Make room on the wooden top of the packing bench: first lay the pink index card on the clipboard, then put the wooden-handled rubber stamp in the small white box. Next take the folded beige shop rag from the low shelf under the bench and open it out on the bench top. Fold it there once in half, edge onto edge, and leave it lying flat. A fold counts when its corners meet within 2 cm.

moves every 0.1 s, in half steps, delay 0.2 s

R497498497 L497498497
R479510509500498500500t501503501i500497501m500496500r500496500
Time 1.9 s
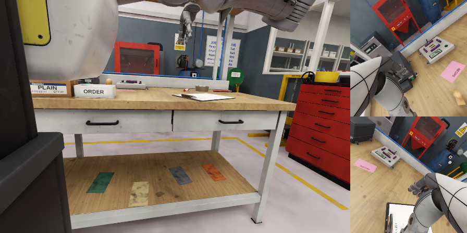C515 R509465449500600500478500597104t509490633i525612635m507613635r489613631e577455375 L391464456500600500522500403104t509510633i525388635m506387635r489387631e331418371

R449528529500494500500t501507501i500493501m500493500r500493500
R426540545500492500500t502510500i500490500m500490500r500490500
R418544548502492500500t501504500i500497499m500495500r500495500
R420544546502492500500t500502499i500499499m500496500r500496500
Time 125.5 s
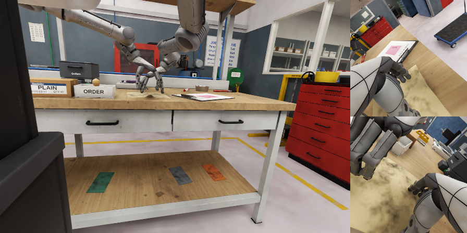C515 R469531486498600500403498478104t509492633i525613635m506613635r489613631e514465412 L468523451501600500403501477075t511494634i525403636m506404635r489403631e378446393

Rt500501500 L503522495
L509544492
L507542492
Rt500502500 L501524496
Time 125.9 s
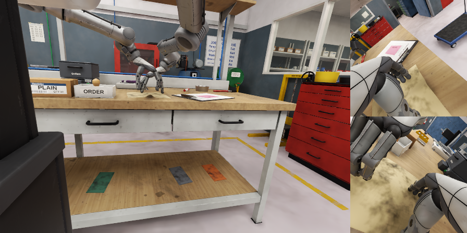C515 R469531486498600500403498478104t509492633i525613635m506612636r489613631e514465412 L468524451501600500403501477075t511494634i525403636m506404635r489403631e379447393

hold
Rt500502500 L499502496
hold
hold
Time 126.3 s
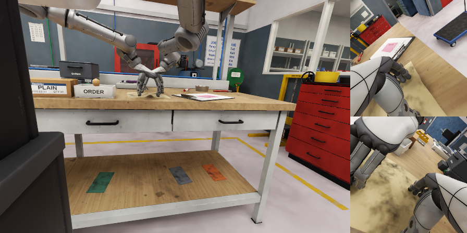C515 R469531486498600500403498478104t509493633i525613635m506612636r489613631e514465412 L469531451501600500403501477075t511495634i525403636m506404635r489403631e381452392

Rm501499500
hold
L497502497
Lt500501500i500498499m501497500r500498500
Lt499505500i500494500m501493501r500494500
Lt498510500i500490500m500488501r500491500
Lt498511499i500493500m500488500
Lt499508499i500498500m500489500
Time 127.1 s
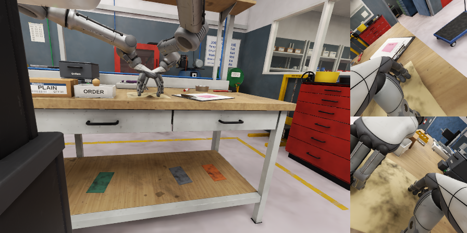C515 R469531486498600500402498478103t509493633i525613635m507612635r489613631e514465412 L469531451501600501403501477079t511496634i525401635m507401635r489400631e381452392

Lt499507499
Rm499500500 Lt499507499m500494499
Lt499502499r500501500
Lt500490501i500505501m499503500r500504500
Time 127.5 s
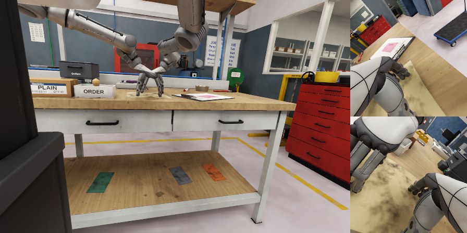C515 R469531486498600500402498478103t509493633i525613635m507612635r489613631e514465412 L469531451501600501403501477095t510504634i525394636m507392636r489394631e381452392

Lt501478502i499511502m499508501
Lt501469501i499516502m500511501
Rm501500500 Lt500479500i499511500r500502500
Lt499493499i500504499r500504500
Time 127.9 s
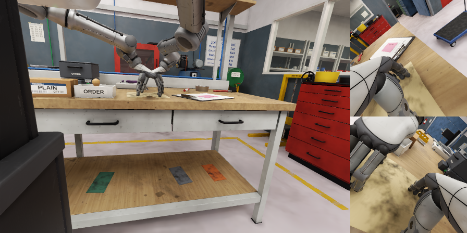C515 R469531486498600500403498478103t509493633i525613635m506612635r489613631e514465412 L469530451501600501403501477087t510499635i525398636m506393635r489397631e381452392

Lt499497498i500506498m500508499r500507500
Lt499500499m500508499r500509500
Lt499500499m500507499r500510500
Lt499499500i501503500m500506500r500511500
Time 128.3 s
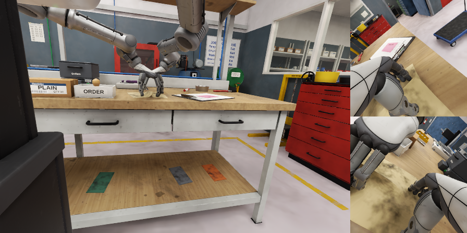C515 R469531486498600500402498478103t509493633i525613635m507613635r489613631e514465412 L469530451501600501403501477058t513481634i524411636m507404635r489403631e381451392

Lt499500500r500509500
hold
Li500502500m500502500r500503500
Lr500502500
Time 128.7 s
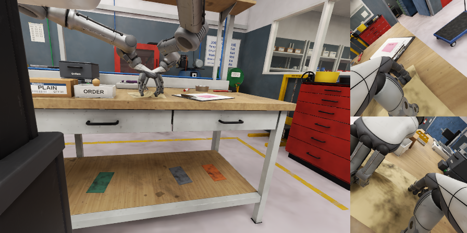C515 R469531486498600500402498478103t509494633i525613635m507613635r489613631e514465412 L469531451501600501403501477053t513482634i525414635m507411635r489415631e381452392

Rm499500500
Rm499500501 Lr500501500
Lm500501500r500501500
hold
Rm500499500
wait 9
Rm501499500 L497502495t499506501i500495501m500495501r500494501
Lt497518501i500485502m500484501r500480502
Lt496525499i500476500m500477500r500475501
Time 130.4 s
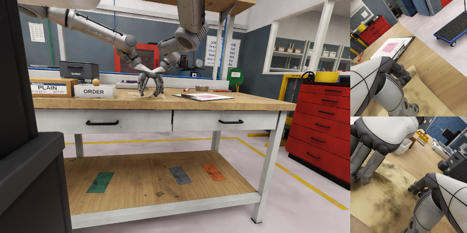C515 R469531486498600500403498478103t509494633i525613635m506613635r489613631e514465412 L469531451501600501403501477051t513482634i525415635m507413635r489419631e381452392

Lt496523498m500480499r500480498
Lt498517496i500485496m500488499r500487498
Lt498512497i500490497
L497500497t499508497m500496500
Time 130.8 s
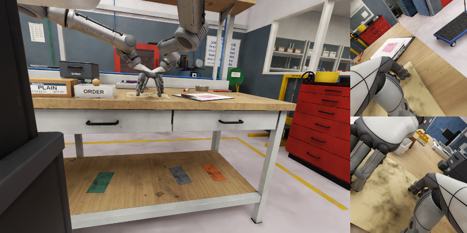C515 R469531486498600500402498478103t509494633i525613635m507613635r489613631e514465412 L469531451501600501403501477096t510504634i525393636m507391636r489394632e381452392

Rm499499500 Lt500499501i500501501r500499500
Rm499499501 Lt501495502i500504502m500499500
Lm500501500
Li500502501
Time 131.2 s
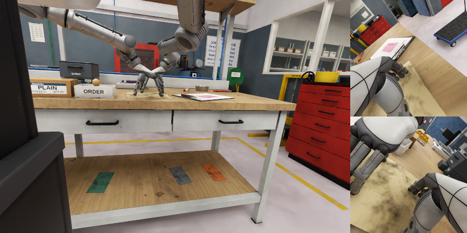C515 R469531486498600500402498478103t509494633i525613635m507613635r489613631e514465412 L469531451502600501403502477104t508515631i525384633m507385635r489387631e381452392

Lt500498501
Lt500498501m499502500
Lt500497501
Lm500502501
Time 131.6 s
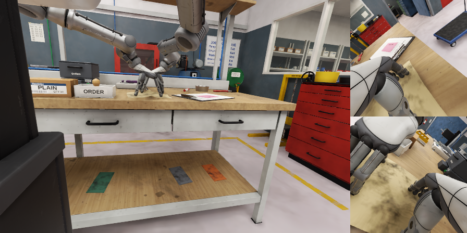C515 R469531486498600500403498478103t509494633i525613635m507613636r489613631e514465412 L469531451501600500403501477104t509511633i525388635m507385635r489387631e381452392

Lm500502501
hold
Rm499499500 Lm500502500
hold
Lm500502500
Rm500499500
Lm501502501
hold
hold
hold
hold
Lm500501500
hold
Rm501500500
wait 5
Lt500499500
Lt500499500
Lt500499500
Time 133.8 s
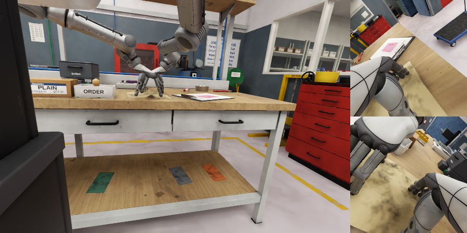C515 R469531486498600500402498478103t509494633i525613635m507613635r489613631e514465412 L469531451501600500403501477104t509510633i525388635m507388635r489387631e381452392

Lt500501500
Rm500499500
hold
Lt500499500m500501500
Rm499500501 Lm500501500
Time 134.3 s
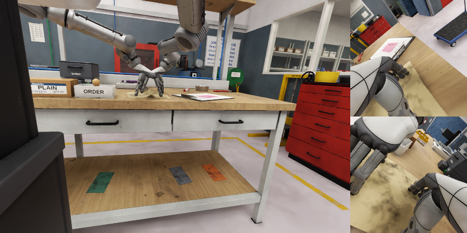C515 R469531486498600500402498478103t509494633i525613635m507613635r489613631e514465412 L469531451502600500403502477104t509511633i525388635m507388635r489387631e381452392

Lm500500501
R499492494t501507502i500496501m500495501r500496500 L499496496t501494501i500504500m500504500r500503500
R499478494t501508501i500493501m500492500r500493500 L499490496t501491501i500508500m500507500r500507500
R494470493i500491500m500490499r500491500 L499486496t502489501i500510500m500510500r500509500
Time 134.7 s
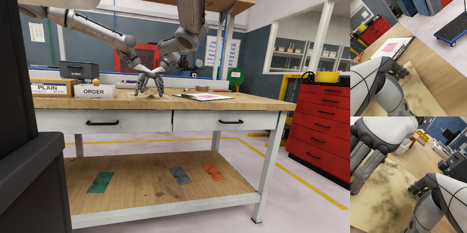C515 R469531486498600500403498478103t509494633i525613635m506613635r489613631e514465412 L469531451501600500403502477104t509510633i525388635m506387635r489387631e381452392

R490474490500496500500i500491500m500490500r500490500 L497482497t501495500i500506500m500510500r500510500
R485482487500494500500t501503500i500497500m500496500r500495500 L497482497t501496500i500506500m500505500r500505500
R479488486500494500500i500496500m500496500r500495500 L497482497t500499500i500501500m500499500r500505500
R479492486500494500500t500508500i500496500 L499484496500498500500t501483500i500510501m500504500e505490503
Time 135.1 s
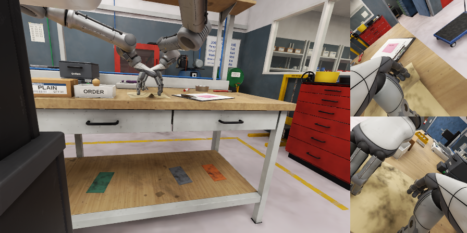C515 R468526486498600500403498477084t511502634i525602636m506601635r489603631e516464412 L469529451501600500403501477084t510499634i525398635m506398635r489397631e380450392

R481492486500494500500t501525499i499486501m500493500r500498500 L501486496500494500500t500499500i500502500m500502500r500501500e505488503
R481492486500494500500t500499500i500500499m500499500 L501488496500492500500t500494500i500505500m500503500r500501500e502490502
R481492486500494500500i500503499m500501500 L501488496500490498500t499506500i500497500r499500500
R481492486500494500500 L501490494500490498500i500497500r500501500
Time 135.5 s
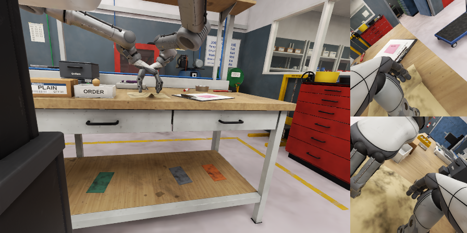C515 R464525484498600500404498472066t512513634i525594636m506596635r489598631e516465412 L469526451501600500403501475069t512490634i525406636m506402635r489402631e379447393

R481492486500494500500i500502500 L499490496502490500500r501500500
R483494489500496500500 L499492496502492500500r501500500
R490496494500498500500 L499494496500496500500
hold
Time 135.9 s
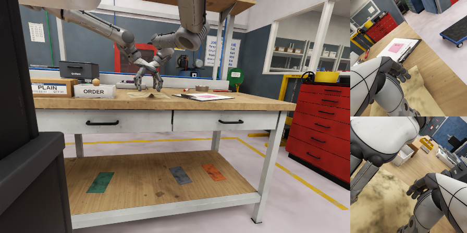C515 R460524481499600500405498468076t511505634i525597635m506597635r489598631e515465412 L470524450502600500405502468076t511495634i525403636m506402635r489402631e378444393

hold
L504520489
L506540482
L505538487
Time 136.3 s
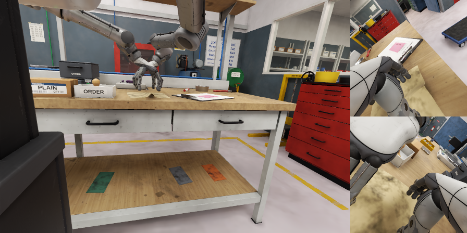C515 R459524481499600499406498467077t511505634i525598635m506597635r489598631e514465412 L470524450502600500406502467077t511495634i525402636m506402635r489402631e378444393

L501520494
L499508496
hold
hold
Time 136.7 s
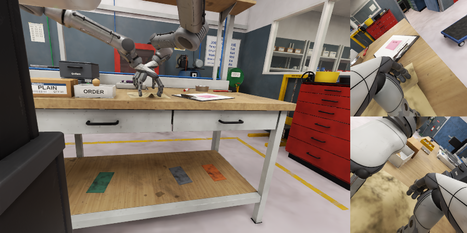C515 R459524481498600499406498467077t511505634i525598635m506597635r489598631e514465412 L471530449502600500406502467077t511496634i525402636m506403635r489402631e380449393

R499498496 Lt500500499
hold
Lm500499500
L497502495t500501500i500499500m500498500r499498500
Lt499505500i500495500m500494500r499495500
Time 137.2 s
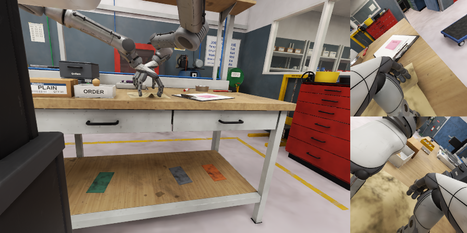C515 R459524481498600500406498467077t511505634i525598635m506597635r489598631e514465412 L471531449501600500406501467077t511496633i525402636m506403635r489402631e380449393

Lt498509500i500492500m500489500r500492500
Lt498513500i500491500m500485500r500490500
Lt498514497m500484499r500491500
Lt498513496i500494499m500485499r500494500
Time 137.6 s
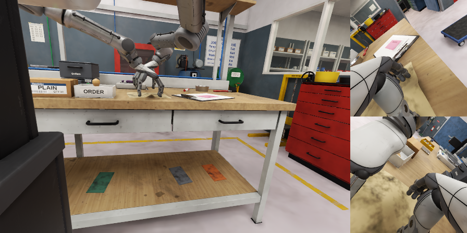C515 R459524481498600499406498467077t511505634i525598635m506597635r489598631e514465412 L471531449501600500406502467088t510501633i525397636m506397635r488397631e380449393

Lr500497500
Lt500501500i500497499
Lt501495502i500499500m500501500
Lm500502500
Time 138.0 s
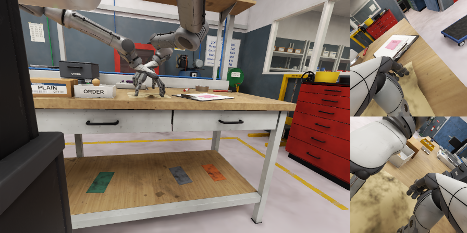C515 R459524481498600499406498467077t511505634i525598635m506597635r489598631e514465412 L471531449502600500406502467104t508516630i525388635m507380634r489387632e380449393

Lt501495502m500504500
Li500501501m500505501
Lt500496501m500505501
Lm500505501
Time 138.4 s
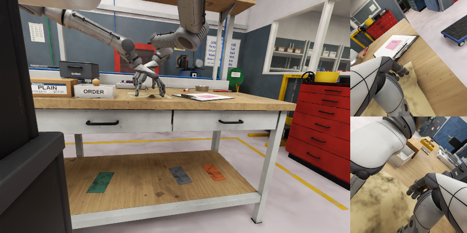C515 R459524481498600499406498467077t511505634i525598635m506597635r489598631e514465412 L471531449502600500406502467104t508512632i525387634m507381634r489387632e380449393

Lt501496501m500505501
Lt501496501
Lt501496501
Lm500503500
Lt500496501
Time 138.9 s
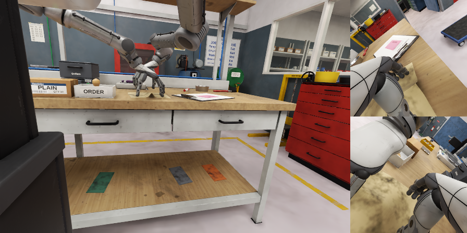C515 R459524481498600499406498467077t511505634i525598635m506597635r489598631e514465412 L471531449502600500406502467104t509509633i525388635m506387635r489387632e380449393

Lm500502501
hold
Lt500498500
Lt500499500
hold
hold
Lm500501500
Lm500499500
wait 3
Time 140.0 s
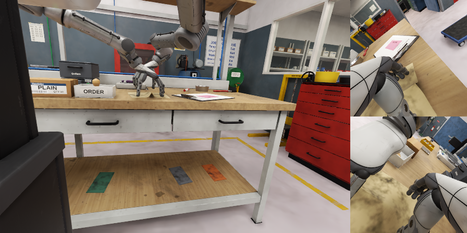C515 R459524481498600499406498467077t511505634i525598635m506597635r489598631e514465412 L471531449502600500406502467103t509507633i525388635m507387635r489387632e380449393

hold
hold
Lm500499500
hold
hold
hold
hold
hold
hold
hold
Lm500499499
hold
hold
hold
hold
Lm500501501
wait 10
Lm500501501
hold
hold
hold
L499500496
L499494496
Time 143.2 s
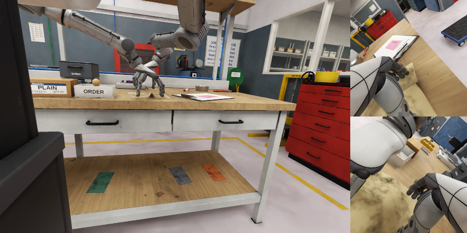C515 R459524481498600499406498467077t511505634i525598635m506597635r489598631e514465412 L471531449502600500406502467103t509507633i525388635m507387636r489387632e380449393

L497486497m500501500e505488503
L496474501t500501500e503482503
L495468503t499503500m500500499
L496478501t499504499
Lt500502500m500499500
